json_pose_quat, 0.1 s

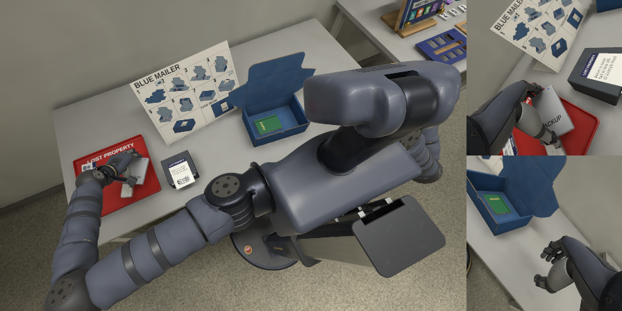R 279 -420 167, 0 0 -100, 94 34 0, 38, tips 15 20 124, 21 73 125, 4 73 125, -12 74 122, -27 76 109. L 383 499 103, 0 1 -100, -88 48 1, 96, tips 15 12 123, 21 -108 123, 4 -107 124, -12 -107 121, -28 -101 104. Base. Camera -13 254 880, 35 -15 -92, -41 -91 -1
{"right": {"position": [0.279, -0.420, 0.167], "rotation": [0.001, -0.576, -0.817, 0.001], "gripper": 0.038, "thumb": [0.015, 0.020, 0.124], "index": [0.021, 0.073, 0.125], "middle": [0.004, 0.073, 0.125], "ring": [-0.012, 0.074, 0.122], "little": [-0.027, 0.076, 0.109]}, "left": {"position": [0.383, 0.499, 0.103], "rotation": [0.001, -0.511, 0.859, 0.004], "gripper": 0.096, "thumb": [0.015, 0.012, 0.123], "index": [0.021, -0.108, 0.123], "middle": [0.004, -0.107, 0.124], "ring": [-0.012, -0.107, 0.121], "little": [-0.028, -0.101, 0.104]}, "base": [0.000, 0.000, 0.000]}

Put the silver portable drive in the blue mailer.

{"right": {"position": [0.278, -0.420, 0.167], "thumb": [0.016, 0.020, 0.124]}, "left": {"position": [0.386, 0.436, 0.109], "rotation": [0.001, -0.462, 0.887, -0.001], "gripper": 0.090, "thumb": [0.014, -0.007, 0.127], "index": [0.021, -0.098, 0.126], "middle": [0.004, -0.103, 0.125], "ring": [-0.012, -0.103, 0.122], "little": [-0.028, -0.102, 0.104]}}
